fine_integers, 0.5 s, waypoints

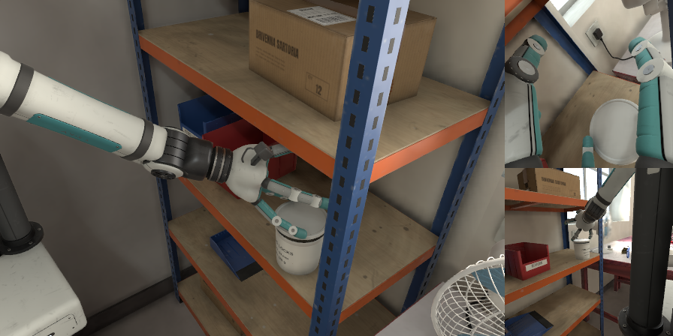R 335 599 512, 59 75 -31, -19 -24 -95, 157, tips 0 -87 147, 81 -26 149, 52 69 148, -52 68 148, -79 -26 149. Camera 685 142 947, -60 55 -57, 67 74 1
33458,59866,51212,-18024,6240,-4629,15672,0,-8731,14741,8082,-2613,14855,5204,6854,14823,-5185,6826,14835,-7871,-2554,14858

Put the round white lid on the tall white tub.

33813,59828,51211,-18044,6331,-4570,15539,0,-8768,14782,8125,-2639,14781,4976,6863,14884,-5066,6885,14799,-7875,-2564,14852
